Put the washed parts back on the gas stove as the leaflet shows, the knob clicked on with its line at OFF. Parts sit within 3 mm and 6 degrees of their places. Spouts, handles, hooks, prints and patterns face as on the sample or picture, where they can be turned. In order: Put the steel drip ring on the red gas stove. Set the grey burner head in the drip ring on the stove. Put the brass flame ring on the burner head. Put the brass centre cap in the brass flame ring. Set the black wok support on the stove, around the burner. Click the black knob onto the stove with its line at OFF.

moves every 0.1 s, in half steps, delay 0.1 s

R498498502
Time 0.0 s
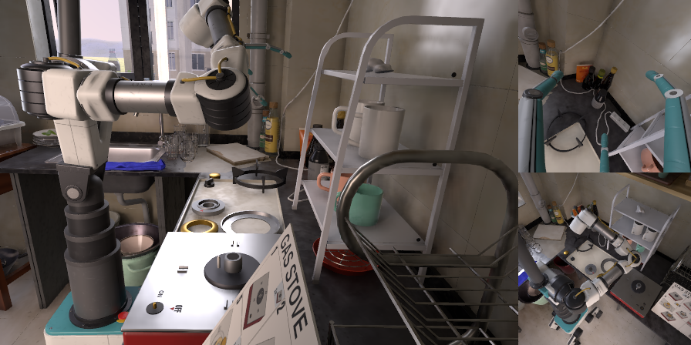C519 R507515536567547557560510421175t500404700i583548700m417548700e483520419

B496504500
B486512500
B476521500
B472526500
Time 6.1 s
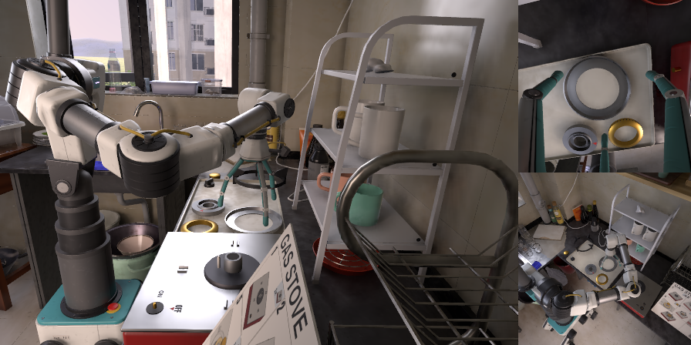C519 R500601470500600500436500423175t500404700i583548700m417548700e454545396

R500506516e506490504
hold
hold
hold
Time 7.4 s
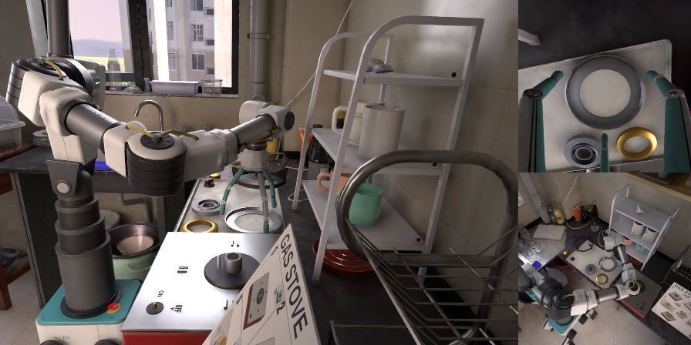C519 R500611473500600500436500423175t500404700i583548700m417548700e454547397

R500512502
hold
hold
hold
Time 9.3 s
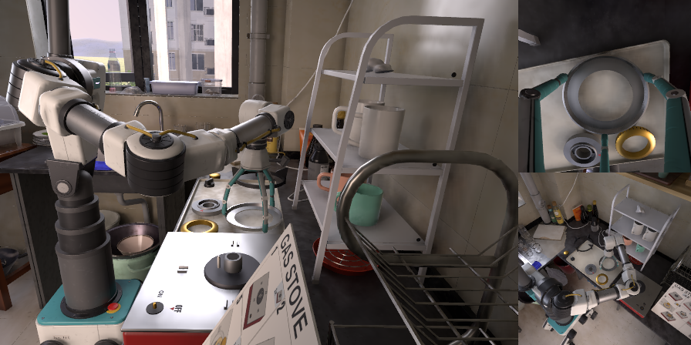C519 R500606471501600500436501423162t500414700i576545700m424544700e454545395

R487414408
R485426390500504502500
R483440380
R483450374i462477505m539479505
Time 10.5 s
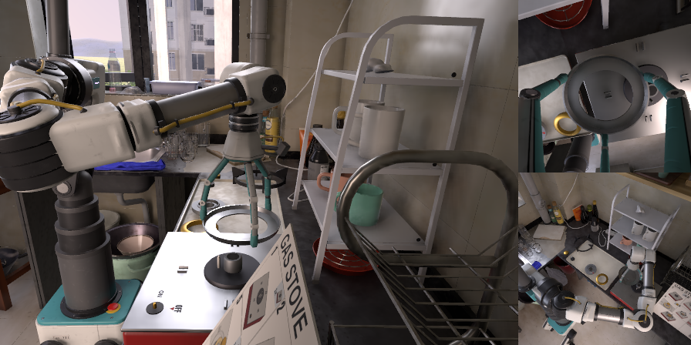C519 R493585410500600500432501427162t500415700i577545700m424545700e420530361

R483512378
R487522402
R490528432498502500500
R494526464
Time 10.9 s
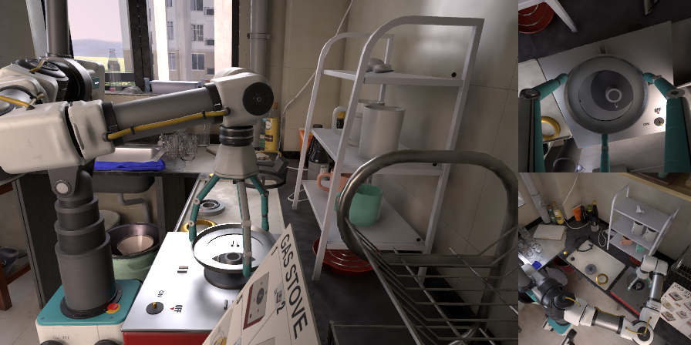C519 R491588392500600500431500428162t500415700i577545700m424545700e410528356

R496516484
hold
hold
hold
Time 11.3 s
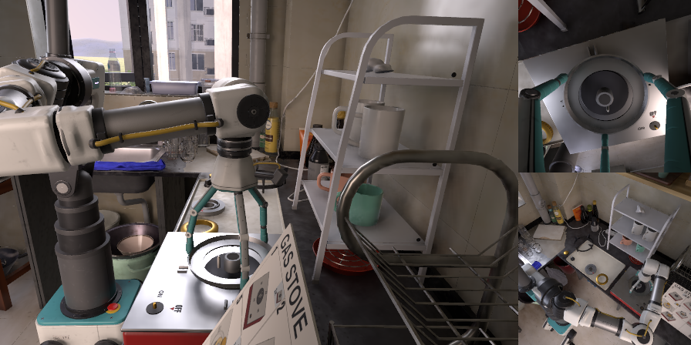C519 R491591390500600500431500428162t500415700i577545700m424545700e409528355

hold
R498506504502500498500i461478505
R498514506
R498524506
R498526504
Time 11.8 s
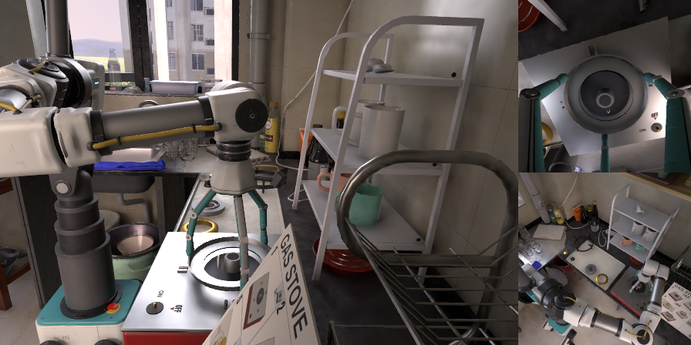C519 R491593390501600500431501428162t500415700i576545700m424545700e408529355

R498522504
R498516502
hold
hold
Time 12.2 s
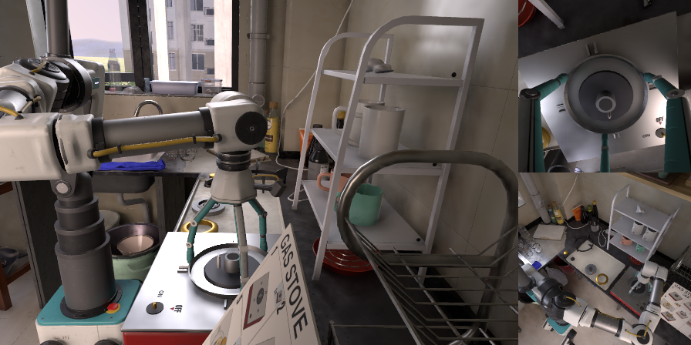C519 R491596390501600500431501428162t500415700i576545700m424545700e408529355

hold
Rt500513502i481489504m519490504
Rt500499500i500500501m500500501
Ri501500500m499500500
R498500502t500499500i501501500m499500500
Rt500499500i501500500m499500500
Rt500498501i501501501m498501501
Rt500493500i503502500m496502500
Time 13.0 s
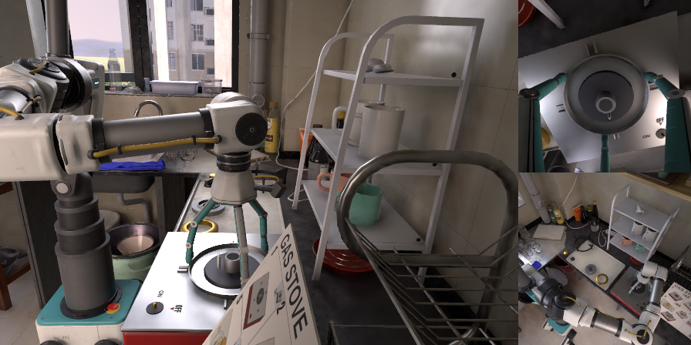C519 R491597390501600500431501428170t500411700i580547700m421547700e408530355

Ri504502500m495502500
Ri504501499
Rt500499500m497501500
R498490502
R498474502m500500499
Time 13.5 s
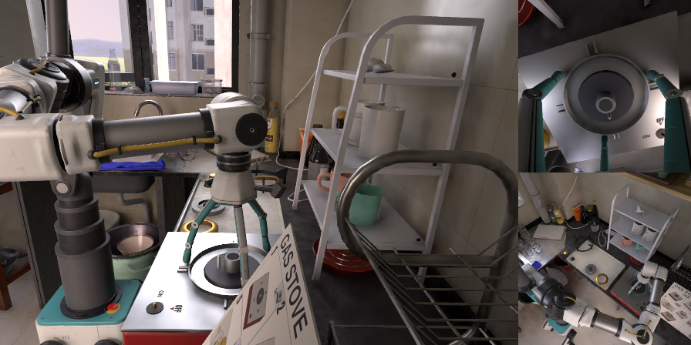C519 R491597390500600500431501428175t500405700i585549699m414549700e408530355

R496450512500498496500i499500500
R488426530498494492500i498499501m502499500
R480416556494490486500i498499500m502499500
R473420582490484478500
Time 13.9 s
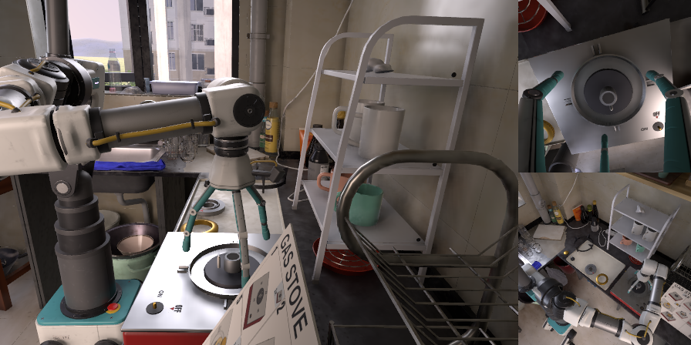C519 R490587394505600499433503426175t500405700i583548700m417548699e408528355

R467432602488478472500t500505500i496498500m505497500
R463446612488474468500t500511500i492495500m509495500e492482496
R461454614488470466500t500511500i490494500m510494500
R459462616490468466500t500511500i490494500m510494500
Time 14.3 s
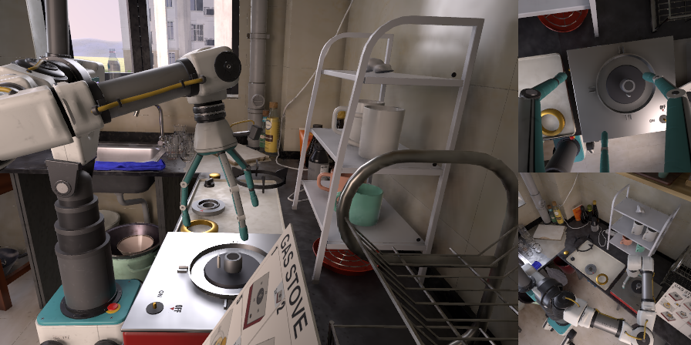C519 R486577410522597494444508417157t500415700i574542700m427542700e408525355

R459468616490466466500t500511500i490495500m510494500
R459474616492464466500t500511500i490494500m510494500
R461480614492464470500t500511500i490494500m510494500
R461486614494464474500t500511500i490494500m509495500
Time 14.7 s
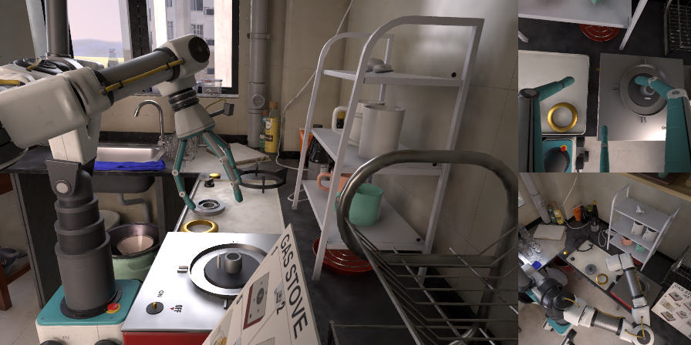C519 R481572429542591495464511407127t500430700i561535700m440535700e412525356

R463494614496466482500t500503500i495497500
R467502614498466490500t500512500i484491500m517490500
R469512612500464502500t500502500i499499500m501499500
R471520612498464512500t500511500i489494500m510494500e582520553
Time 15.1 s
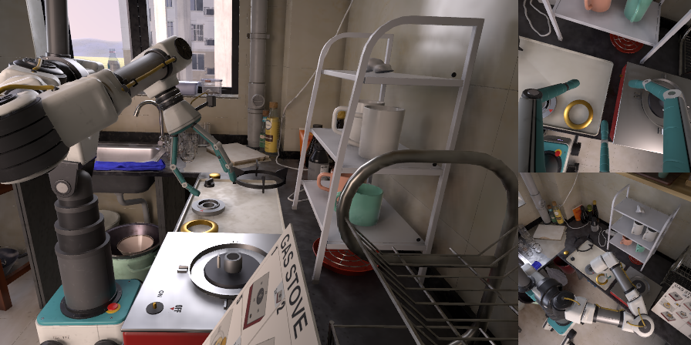C519 R476572448549587502484511402099t500441700i548527700m453527700e424528363

R471530610496464522500t500496500i506504500m493504500
R473536612494464528500
R475544612492464532500
R477550612490464534500
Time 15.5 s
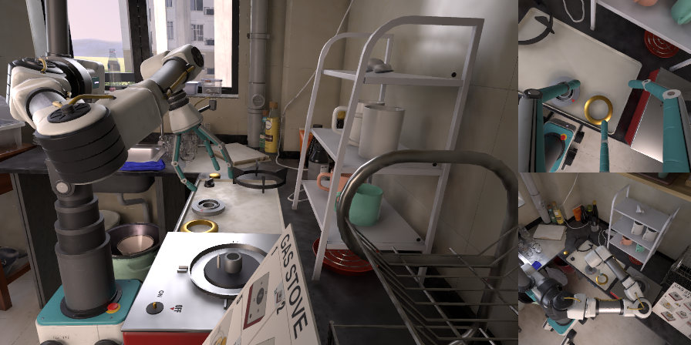C519 R471579467535593508503508400111t500438700i553531700m447530700e441533376

R477556610490466534500
R477562608488468534500
R479570600488470532500e563530600
R483576588486474530500e553514588
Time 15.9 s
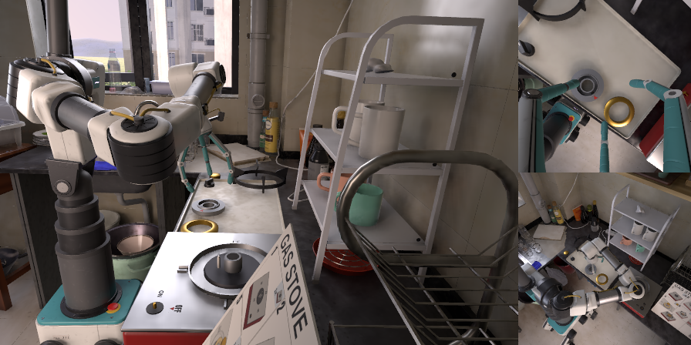C519 R466589484514599506521503402111t500438700i554531700m446531700e455539394

R486572564488480526500e536510568
R492562540490484520500
R494544520494490512500
R498524510
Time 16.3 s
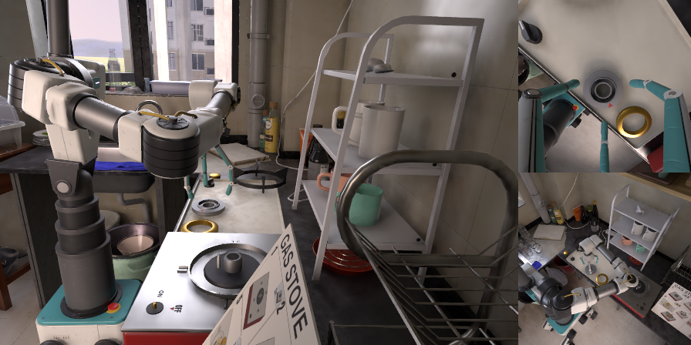C519 R464600492501600501530500405111t500438700i554531700m446531700e460541404

hold
hold
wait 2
R498506502
R496516502
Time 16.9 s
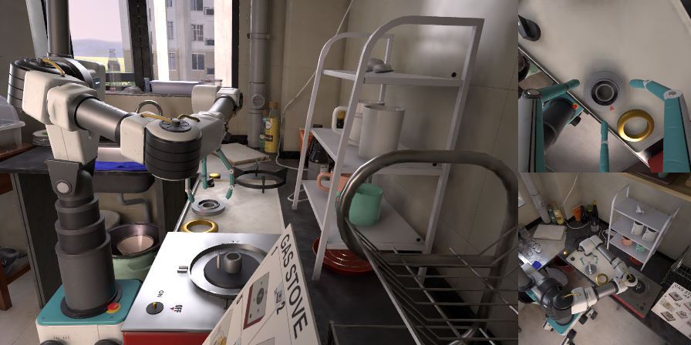C519 R464602493500600501531501405111t500438700i554531700m446531700e460542405

R496530502
R498540502498500500500
R498544502
R498542502
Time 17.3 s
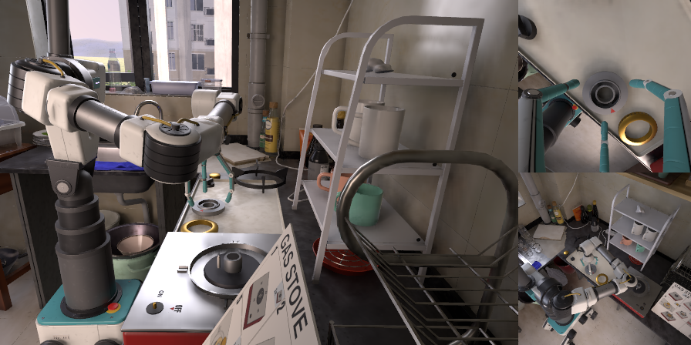C519 R464607493500600500531500405111t500438700i554531700m446531700e459545405

R498532502
R498522502
R498512502
R498506502
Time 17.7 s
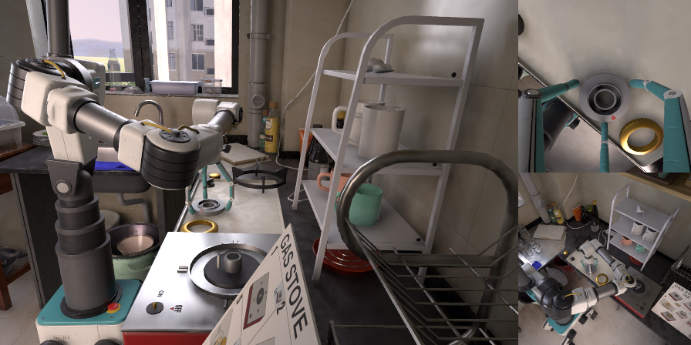C519 R464613493500600500531500405111t500438700i554531700m446531700e459547405

hold
hold
Rt500504500i496497500m504498500
Rt500510500i491495500m509495500
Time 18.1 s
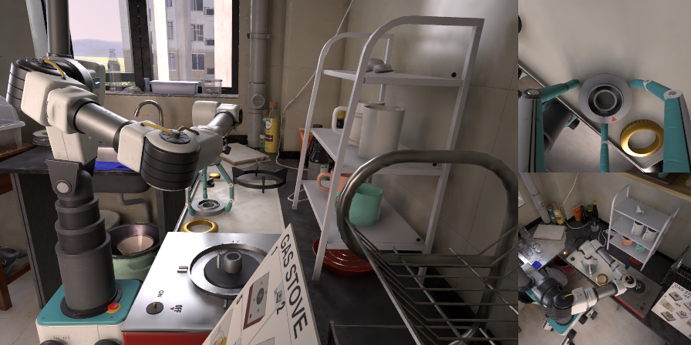C519 R464613493500600500531500405110t500439700i553531700m447531700e459547405

Rt500503500i495497500m505497500
Rt500513499i482489499m519489499
Rt500523497i469482495m532482495
Rt500528496i463479493m538479493
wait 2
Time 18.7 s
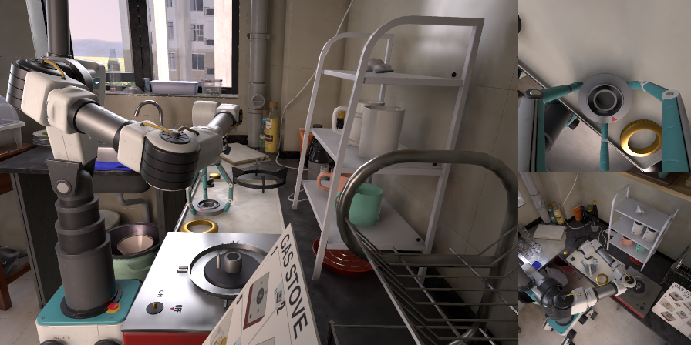C519 R464613493500600500531500405096t500447699i548528699m452528699e459547405

R498488500i463478493
R498468500
R502440486500504500500
R510416462500510500500
R518406432500518500500
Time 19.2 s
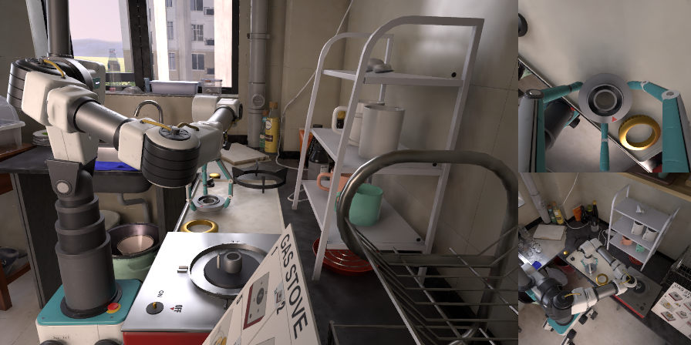C519 R464606491500600500529500404096t500447699i548528700m452528699e459544403

R523410408500526500500
R525420392500534500500
R527432384500540500500
R529440378500544500500
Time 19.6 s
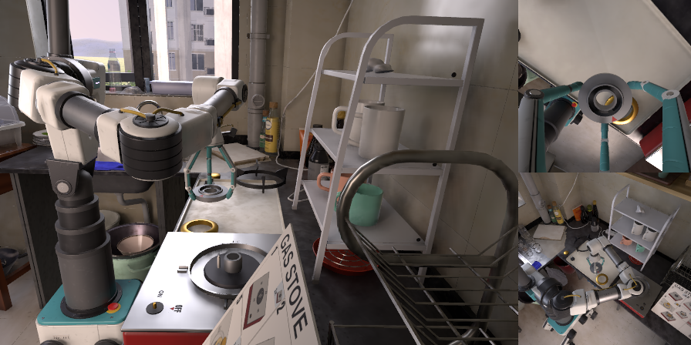C519 R469592474500600500512500401096t500447699i548528700m452528699e451536388

R531446376500546500500
R531452374498546500500
R531456374498546500500
R531460372498546500500
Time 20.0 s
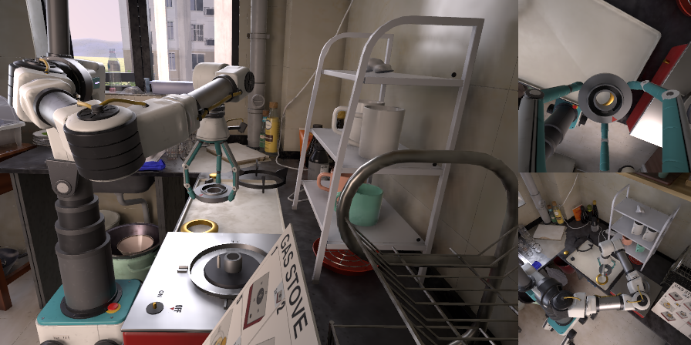C519 R474585456500600501489501401096t500447699i548528700m452528699e442532377

R533462372500548500500
R533466370500548500500
R533472370498548500500
R533476368498546500500e430476456
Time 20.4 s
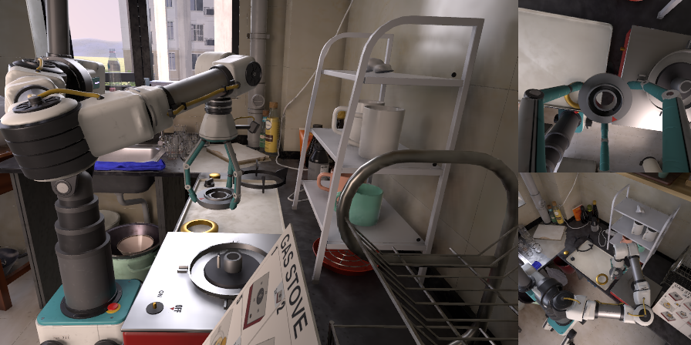C519 R480579431500600501459501409096t500447699i548528700m452528699e426528364

R531480368498546500500e434478462
R533486368498546500500e434482464
R531494368498546500500
R531506372498542500500
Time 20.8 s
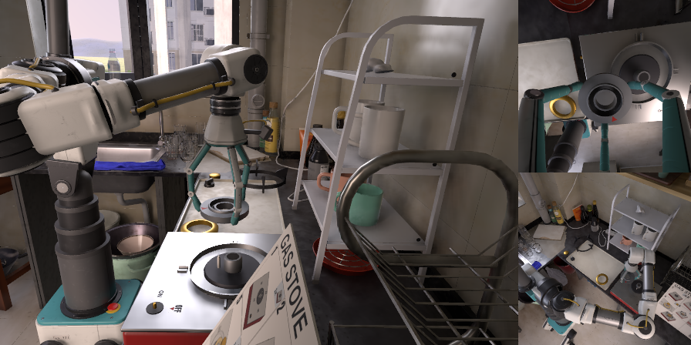C519 R485577412500600500440500420096t500447699i548528700m452528699e418525359

R529522380498536498500
R523534404500530498500
R514540436500522498500
R506534468498514498500
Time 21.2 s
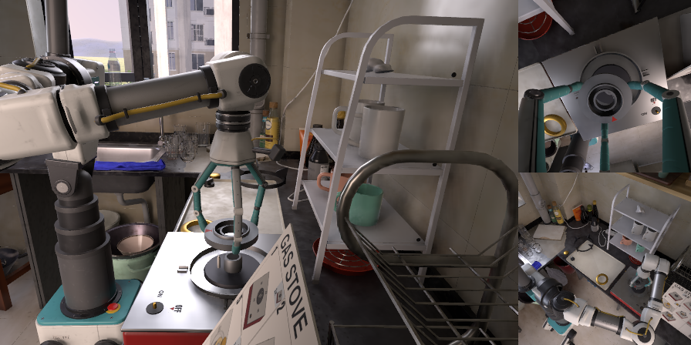C519 R490583392500600501424500436096t500447699i548528700m452528699e410525356

R502520488498508500500
hold
hold
hold
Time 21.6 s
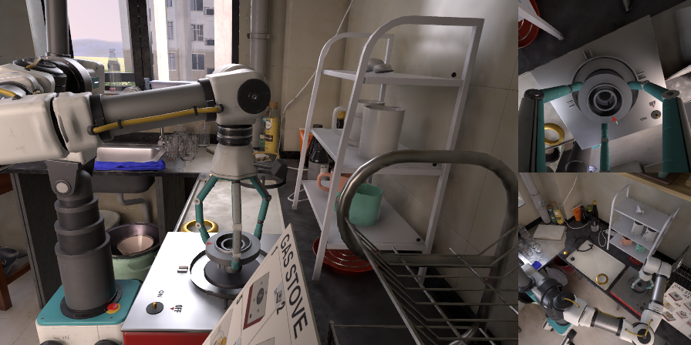C519 R491586390500600500421500438096t500447699i548528700m452528699e409525355

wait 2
R498500502
R498504504
R498508504498500500500
R498510504
R498510504
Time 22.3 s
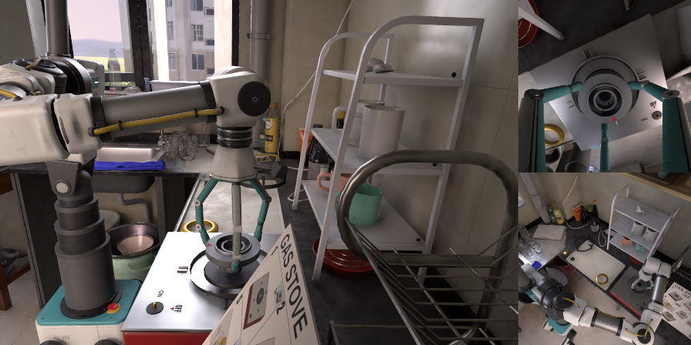C519 R491587390500600500421500438096t500447699i548528700m452528699e410525355

R498510502
R498510502
R498510502
R498510502
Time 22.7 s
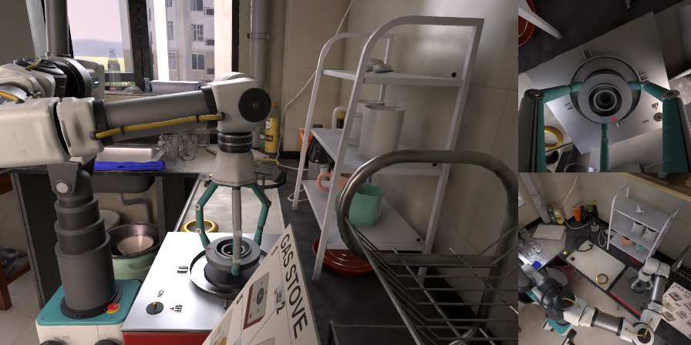C519 R491589390500600499421499438096t500447699i548528700m452528699e409526355

R498510502
R498510502
R498512502
R498512502
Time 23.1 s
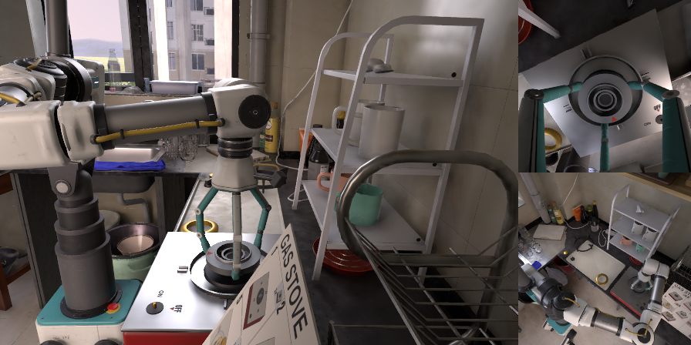C519 R491592390500600499421499438096t500447699i548528700m452528699e409526355

R498510502m537480493
R498510502
R498510502
hold
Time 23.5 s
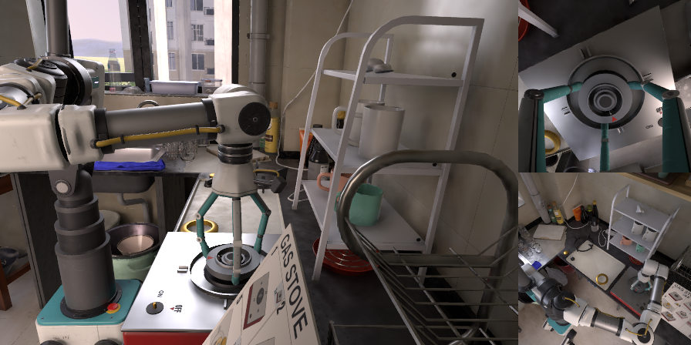C519 R491594390500600499421499438096t500447699i548528700m453528699e409527355

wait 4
Rt500513499i481489498m519490498
Rt500500501i500500501m500500501
Rt500499500i501500500m499500500
Rt500499500i501501500m499501500
Rt500499500i501501500m499501500
Rt500498500i502501500m498501500
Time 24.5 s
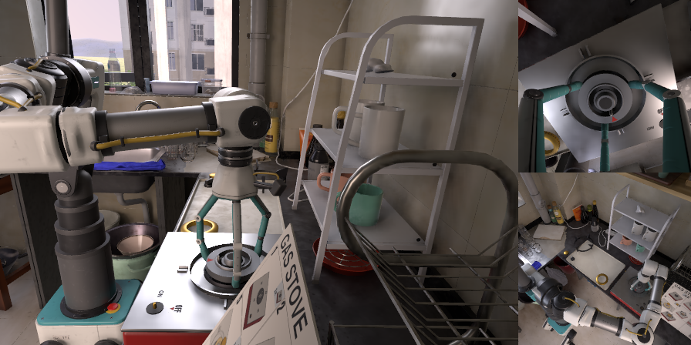C519 R491595390500600499421499438103t500444699i551530700m450530700e409527355

Rt500492500i505503500m495503500
Rt500494500i504502500m496502500
Ri502500500
hold
R498488502
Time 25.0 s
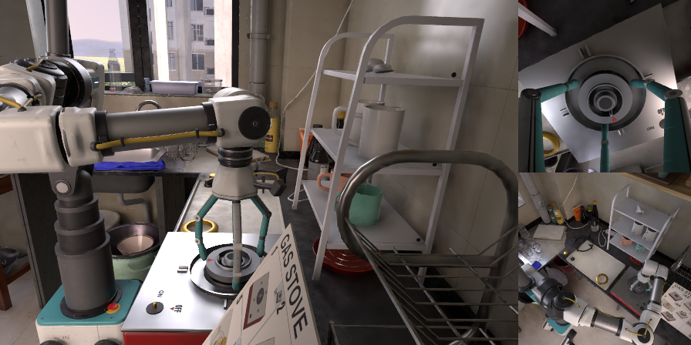C519 R491595390500600499421499438112t500438699i555531700m446532700e409527355

R498472502
R490450516498502494500
R478430540494506486500
R464426570492510476500
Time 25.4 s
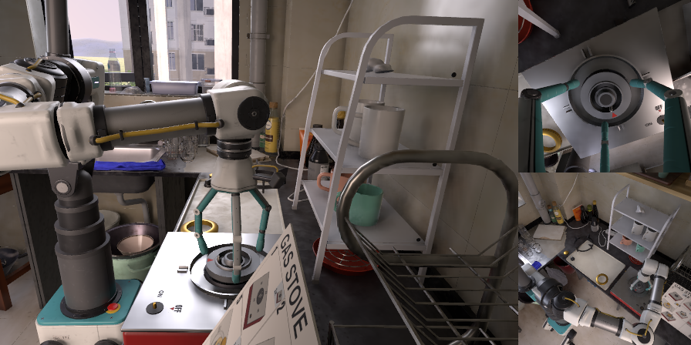C519 R490589392502600498421501439112t500438699i555531700m446532700e408526355

R453432594490516468500
R447448610492518462500
R445458614496522458500
R443470616502522458500
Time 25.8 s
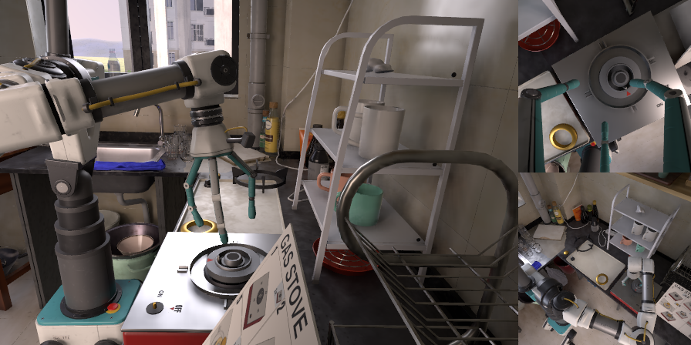C519 R484579408522597492417515447112t500438699i555531700m446532700e404523354

R443480614506522460500
R445494614512522470500
R447508612518520482500e532504514
R453522612522520500500e556512522
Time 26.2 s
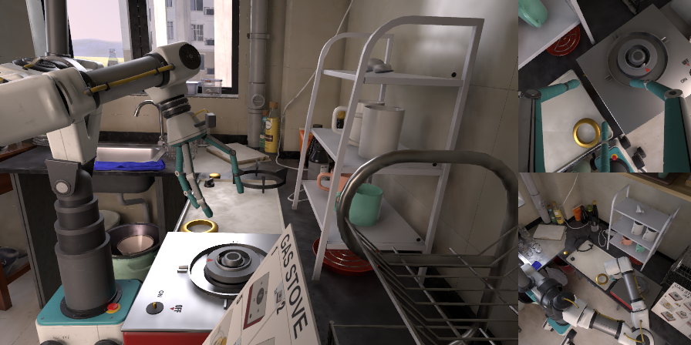C519 R476577426540591492415533459112t500438699i555531700m446532700e407524355

R457538608522520516500
R459552608520522530500
R461566606518522538500
R465574600514522542500
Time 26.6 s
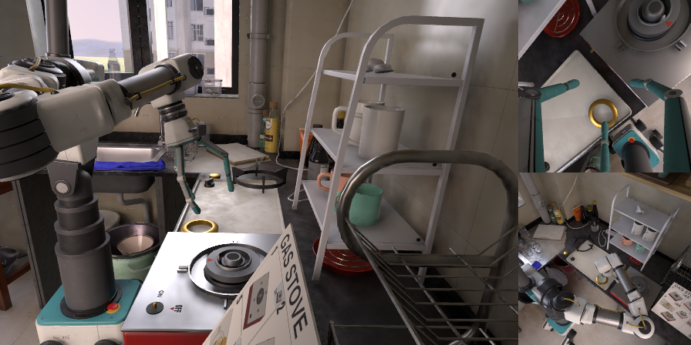C519 R469585444528596499407526473112t500438699i555531700m446532700e423529362

R471580590508520542500
R478576570502518538500
R486568546500514532500
R492548526498510522500
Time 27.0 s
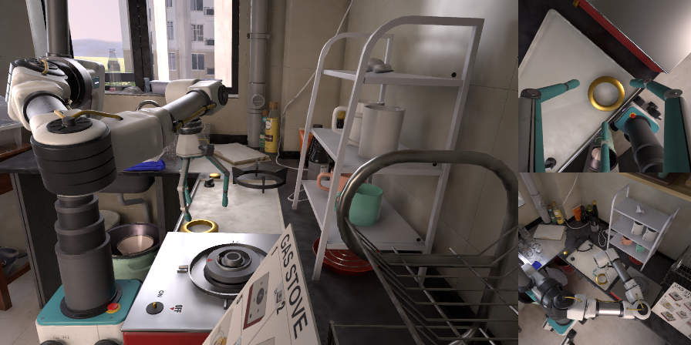C519 R464599457505600500401505484112t500438699i555531700m446532700e436538372

R494528512
hold
hold
hold
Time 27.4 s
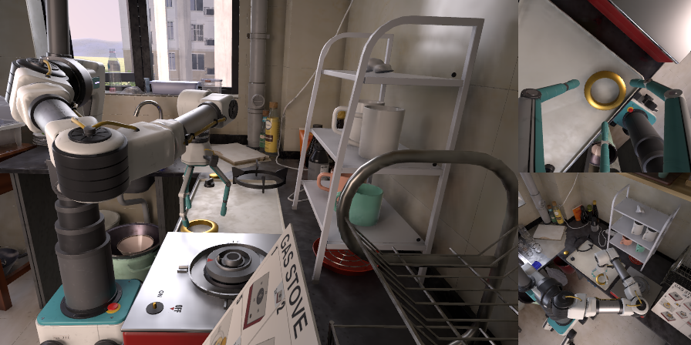C519 R463602458500600500401500486112t500438699i555531700m446532700e437540374

hold
R498506500
R498514500
R498528500e490504492
R498538502
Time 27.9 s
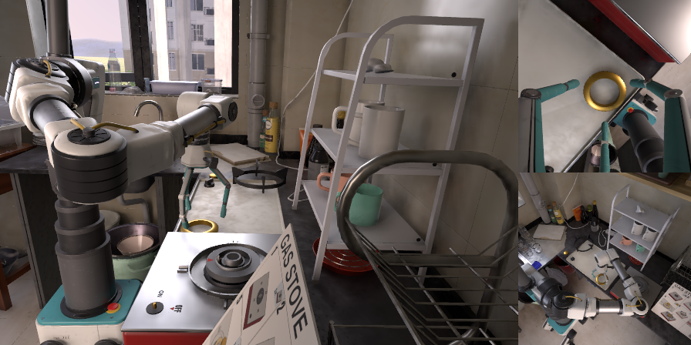C519 R463605458500600500401500486112t500438699i555531700m446532700e437541374

R498542502
R498540502
R498532502
R498522502502500500500
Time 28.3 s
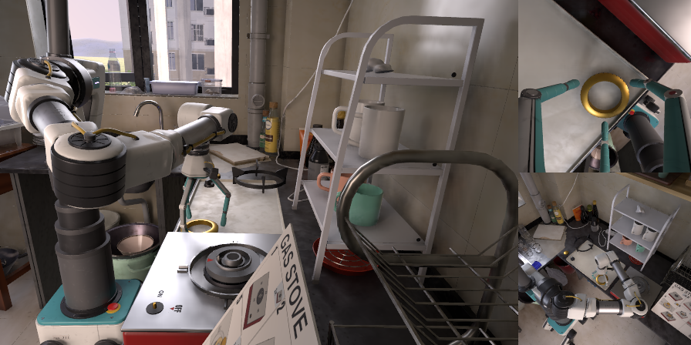C519 R463612458500600500401500486112t500438699i555531700m446532700e436543374

R498512502
hold
hold
Rt500506500i495498500m504497500
Rt500511500i490495500m509494500
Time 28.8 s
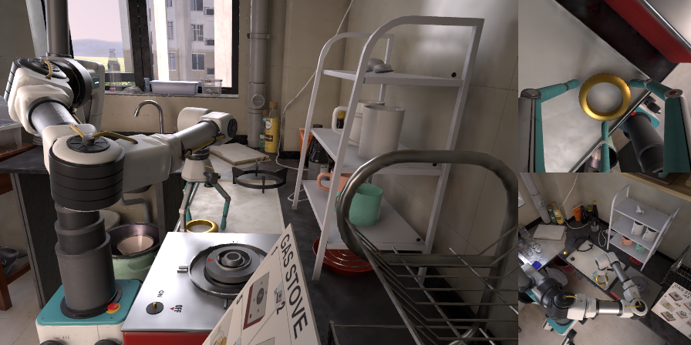C519 R463613458500600500401500486112t500438699i554531699m446532700e435543374

Rt500504500i493497500m506496500
Rt500512499i482490499m517490499
Rt500523498i471483497m531482496
Rt500530496i464479494m538478493
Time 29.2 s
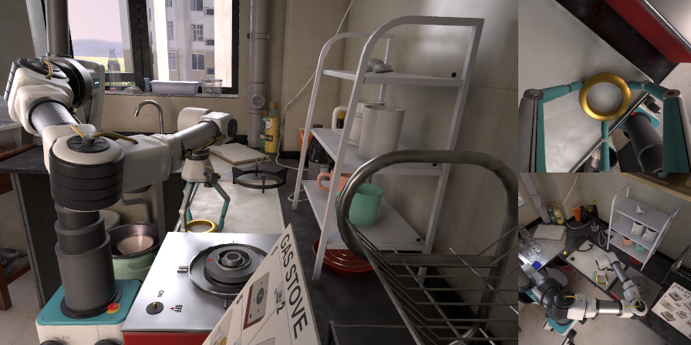C519 R463613458500600500401500486097t500447699i547527699m452529699e435543374

Rm537477493
Rt500528496
R498488502m536476493
R498466502
R504438490
R512410466
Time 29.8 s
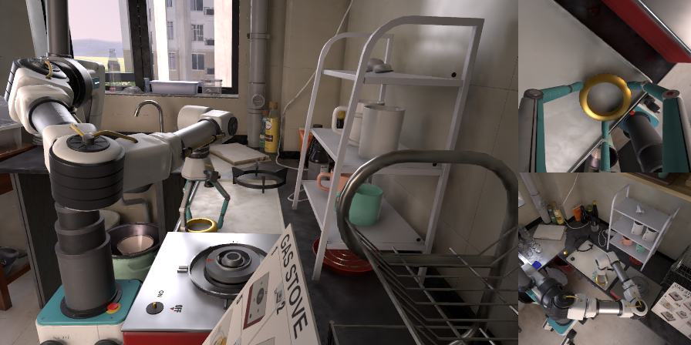C519 R463609457500600500401500486096t500447699i547528699m452529699e435542373

R524400440
R531404414t500527497m536475493
R539416398
R545428388
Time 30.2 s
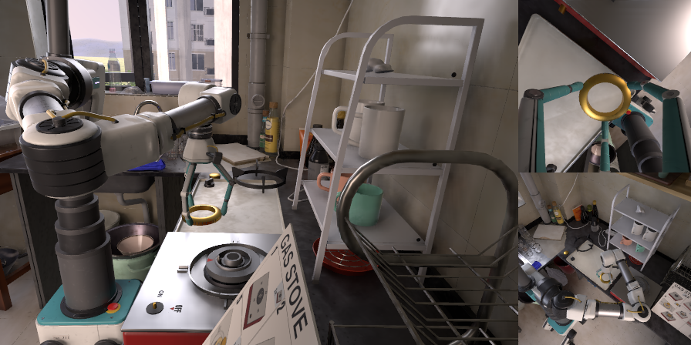C519 R468594445500600501401500486096t500447699i547528699m452529699e429534366

R547438382
R549446380
R549454378
R549462376
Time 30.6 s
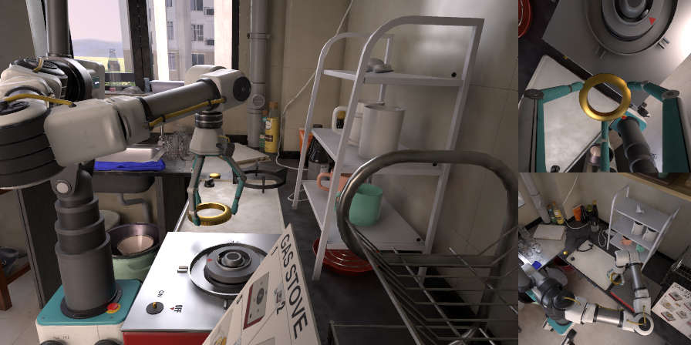C519 R476585425500600501401500486096t500447699i547528699m452528699e418529359

R549468374e452474476
R551476372498500498500i467479494m535475493
R551488374
R547502380
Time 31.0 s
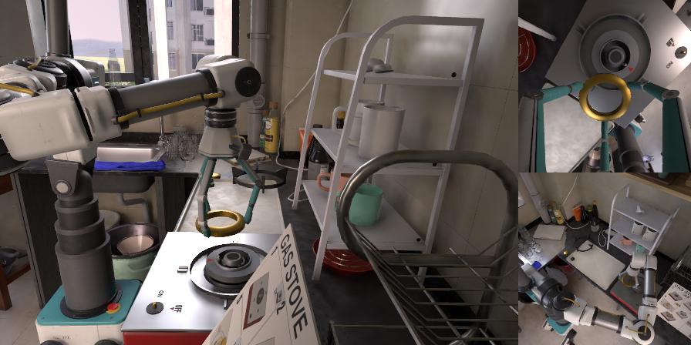C519 R485582404500600501401500486096t500447699i547528699m451528699e411525356

R539514400
R526524432
R514524462
hold
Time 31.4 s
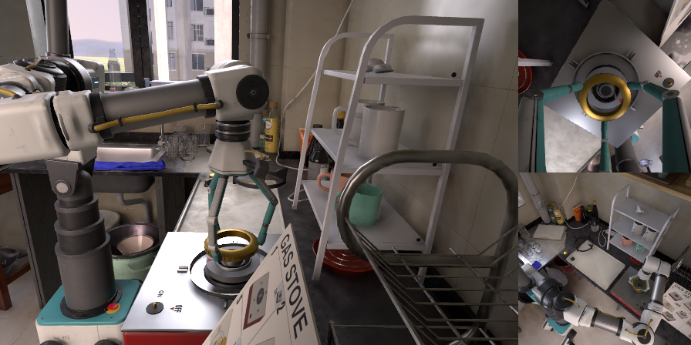C519 R491585390500600501401500486096t500447699i547528699m451528699e409525355

hold
hold
hold
R500504502t499527497m534474493
R500512502500500502500
